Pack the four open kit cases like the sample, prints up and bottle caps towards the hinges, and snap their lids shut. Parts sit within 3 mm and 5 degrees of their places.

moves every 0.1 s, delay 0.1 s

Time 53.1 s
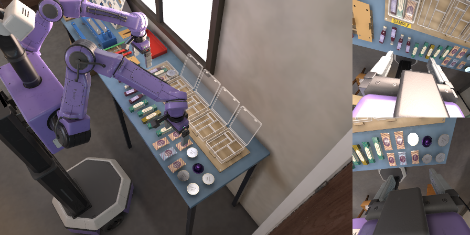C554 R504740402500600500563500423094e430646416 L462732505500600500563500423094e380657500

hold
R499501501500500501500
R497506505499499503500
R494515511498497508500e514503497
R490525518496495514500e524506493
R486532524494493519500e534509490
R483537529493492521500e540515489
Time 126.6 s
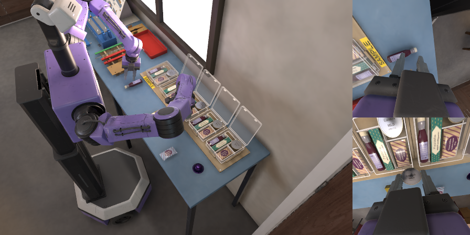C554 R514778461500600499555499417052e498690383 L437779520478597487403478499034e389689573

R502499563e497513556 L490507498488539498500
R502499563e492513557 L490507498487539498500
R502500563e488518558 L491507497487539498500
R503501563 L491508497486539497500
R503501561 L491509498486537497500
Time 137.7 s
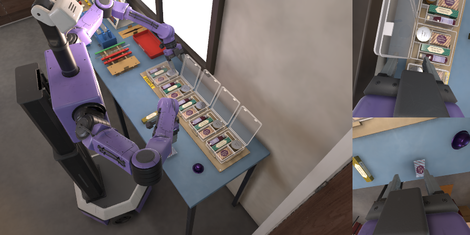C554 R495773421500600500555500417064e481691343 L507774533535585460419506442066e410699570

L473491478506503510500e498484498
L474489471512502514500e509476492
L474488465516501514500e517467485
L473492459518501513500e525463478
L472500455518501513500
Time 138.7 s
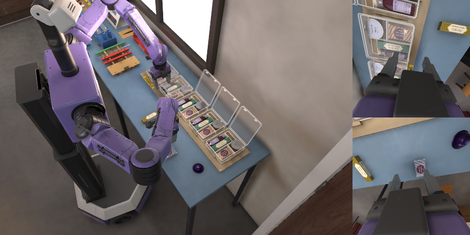C554 R495773421500600500555500417064e481690343 L484776501502600497417500445066e428678551

L497524495e513511492
L498516499
hold
hold
hold
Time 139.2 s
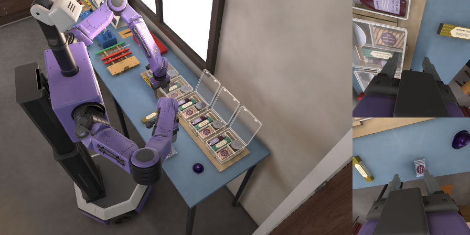C554 R495773422500600500555500417064e481690343 L482786498500600500417500445066e435682546

hold
L501493500
L503485500
L513479503497500496500
L524478506493500493500
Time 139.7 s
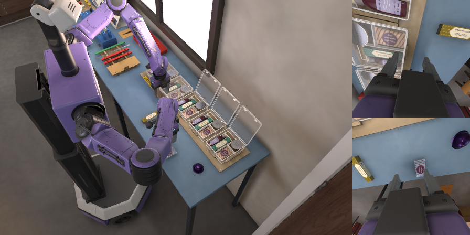C554 R495773421500600500555500417064e481690343 L483784497500600500417500445066e434680546

L539479511489500489500e485511522
L548481514486499488500e488520523
L554486517485499487500e491525521
L556490517485499486500e496528516
L557494516485499485500e500532512
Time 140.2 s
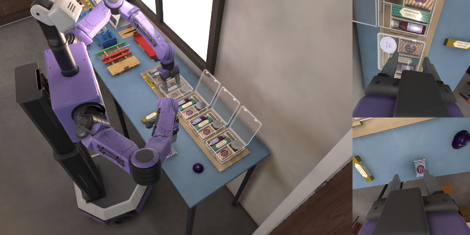C554 R495773421500600500555500417064e481690343 L500775502515597483418503444066e429685554

L556497516486499486500e504534507
L550501515488499489500
L541504513492499492500
L527504508496500495500
L515502504
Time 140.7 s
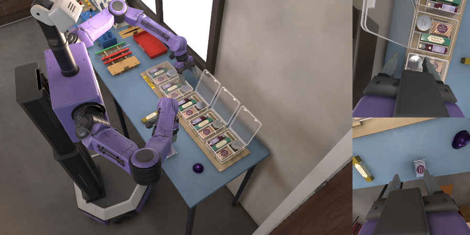C554 R495773422500600500555500417064e481691343 L524774509532588465419506442066e431699557

L506500501
L502501500
hold
hold
hold
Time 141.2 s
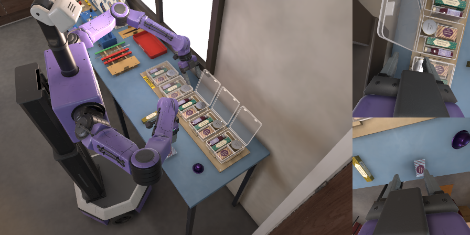C554 R495773421500600500555500417064e481691343 L528774510534587464419508442066e433701555

L506500489
L510501480499500499500
L501498475496500499500
L486494479494500498500
L475491482494501500500e485495514
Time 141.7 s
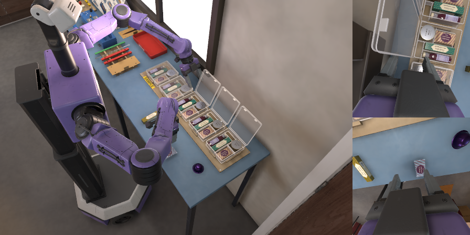C554 R495773421500600500555500417064e481690343 L530775505535586462419507442066e436702553

L471492482497503502500e487493511
L472491479503503508500e499485498
L474490475510503512500
L475489467515502514500
L474490462517501514500
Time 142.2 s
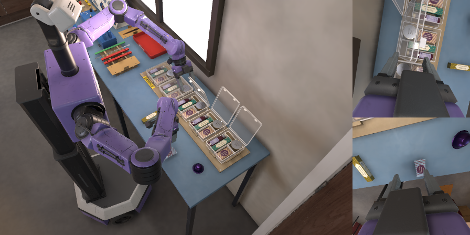C554 R495773422500600500555500417064e481691343 L518771496528588461417501444066e433695554

L472496456518500513500
L472506454519500513500
L476520454519500512500e529490440
L481531459517500512500
L488536470512500508500
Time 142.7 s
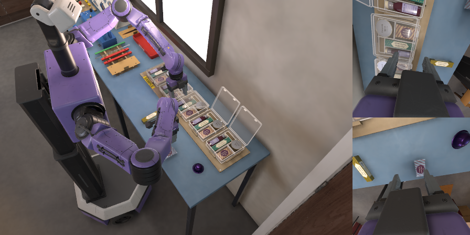C554 R495773421500600500555500417064e481691343 L506771476508599488417500444066e444682532

L494535481507500505500
L497527491
L498519497
L499510500
hold
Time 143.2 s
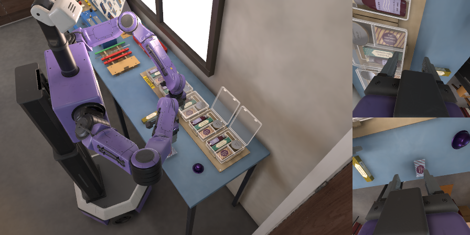C554 R495773421500600500555500417064e481691343 L502785467500600500417500444066e451688518

hold
R510500511498491498503 L500493500
R520500523495482496500 L499485502500499500500e496492506
R529499536492473495500 L491479511500490500500e491482513
R532499542490469494500 L482479523500480500500
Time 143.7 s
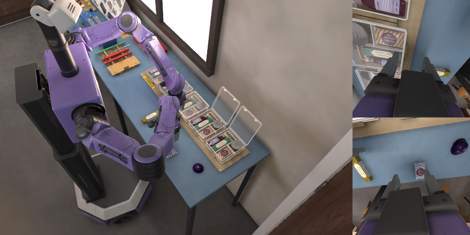C554 R498773425502600498563497423067e485688349 L502784467500600500417500444066e450687519

R533499546489466495500 L472480535500470500500
R533499546489465495500e520500561 L465481542500464500500
R534498546488465496500e516507559 L461484546500460500500
R535499546487466497500 L460487547500459501500
R536500546486466498500 L459491548500460501500e462469523
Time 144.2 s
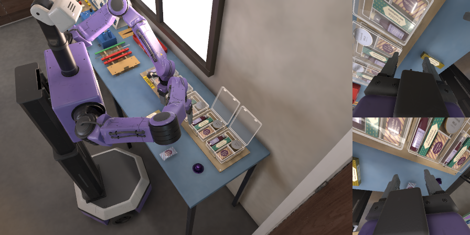C554 R513773445514598484593481467067e496686377 L490775482501600500451501413066e440671529

R537500545485466499500 L459493549500460501500e461472521
R537500544484467500500 L459495549500460501500e460475518
R538500543484467500500 L459496549500459501500e460476514
R540501542483467501500 L459498548500459501500e460479511
R542502539483469502500 L460500547500461501500e462482509
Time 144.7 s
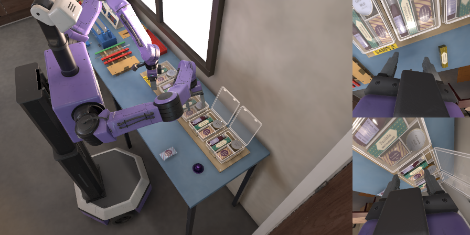C554 R530773466526592471595481524067e497694405 L471772505501600500513500401066e421658538

R539503533486476502500 L464502542500469501500e467487508
R534504525490483501500 L470503536500479501500e474491508
R524503514 L480504524501489500500e484496506
R514502506498496499500 L488503513501495500500e492499503
R507501501 L495502505
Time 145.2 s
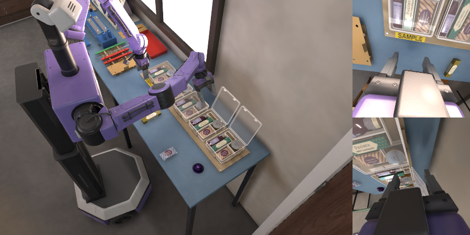C554 R546774480534587463581493558067e489708428 L456772523501600499555499416066e407652543

hold
R502500500
hold
hold
R507501489
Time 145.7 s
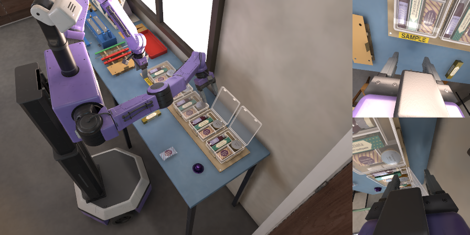C554 R548775480535586463581493559067e487709430 L455773524501600500556500417066e406652543

R511501479
R502498475497500499500
R486494479495501498500
R475492482494502500500
R472491482497503503500e509483478
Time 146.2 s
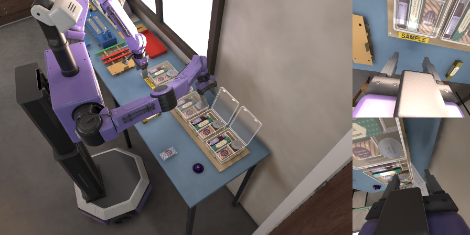C554 R549774473536585461581493559067e492705422 L455773524500600500556500417066e406652543

R472491479503503508500e512482466
R473489474510503512500e515481450
R474488467515502514500e515482437
R473489461517501514500e511487425 L500499499
R472496456517500514500e505496419
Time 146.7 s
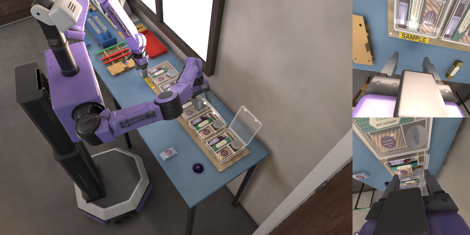C554 R536770462525591467583498556067e497696404 L455773524500600500556500417066e406652543

R472505453518500514500
R476520454518501514500
R481531458517501513500
R488537469512500509500
R493535481506500505500e493521474
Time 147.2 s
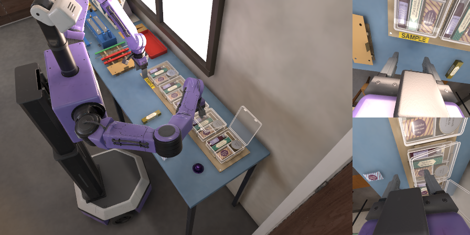C554 R525774442505600494583499555067e496699368 L455773524501600500556500417066e406652543

R497527492502500502500e498515492
R498519497e500512498
R500510499e500507499
Re500502500
hold
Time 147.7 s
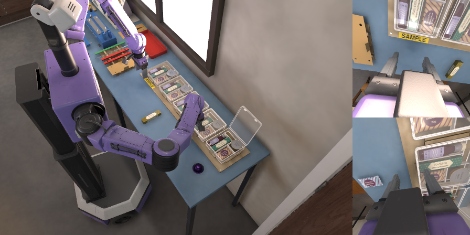C554 R523786437500600500583500555067e495706361 L455773524501600500556500417066e406652543

R500501500
hold
hold
R500493500
R502485500
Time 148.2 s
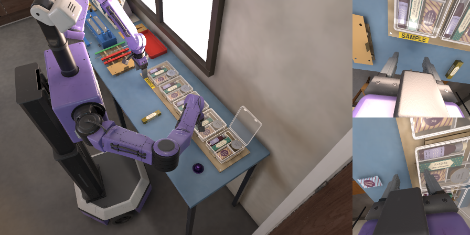C554 R523786437501600500583499555067e495706361 L455773524501600500556500417066e406652543

R512479503496500497500
R525478507492500493500
R539479512489499489500e510487534
R549481515487499487500e511490544
R554485516486499486500e510494550
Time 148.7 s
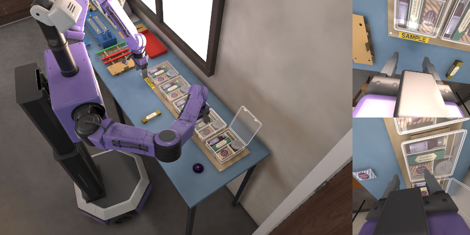C554 R533777439510599490583497556067e497701368 L455773524501600500556500417066e406652543

R556489516485499486500e507499553
R557494516485499486500e504505557
R556497516485499486500e501512560
R549500515488500488500
R540503513492500491500
